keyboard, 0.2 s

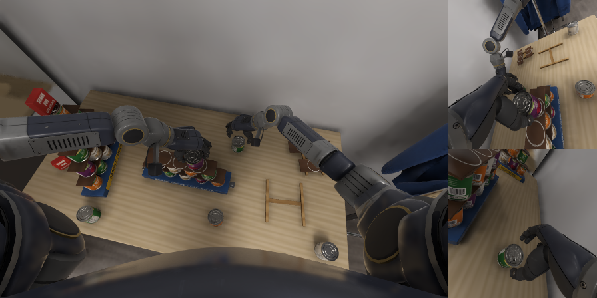R 64 723 418, 0 100 0, -89 0 46, 68, tips 15 5 124, 23 88 126, 6 88 125, -10 40 66, -22 39 59. L -95 574 262, -1 100 0, -95 -1 -31, 50, tips 16 -14 124, 24 -78 125, 6 -79 125, -10 -43 56, -22 -42 51. Base. Head 0 63. Camera 812, 0 89 45, 100 0 0

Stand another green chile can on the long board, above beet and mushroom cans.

R> x1 L> d5 f4 w4 x14
